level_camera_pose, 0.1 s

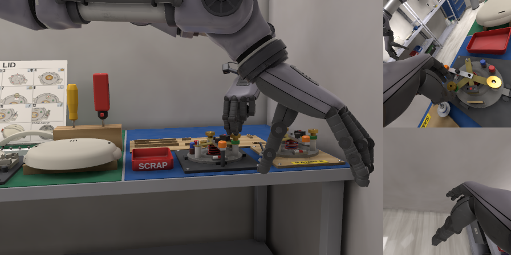R 151 140 492, 0 100 0, 95 0 -30, 96, tips 15 -12 123, 26 105 124, 5 106 125, -16 106 122, -40 102 103. L 109 173 987, 0 100 0, 46 0 89, 31, tips 15 -24 124, 22 -70 126, 5 -70 126, -11 -40 66, -27 -37 59. Base. Camera 253, 0 17 99, 100 1 0
R538535373500600500595500470096t500500500i500500500m500500500r500500500l500500500 L527543497500600500546500589031t500500500i500500500m500500500r500500500l500500500 B500500500

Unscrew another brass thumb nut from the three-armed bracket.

L527546497500600500546500589030
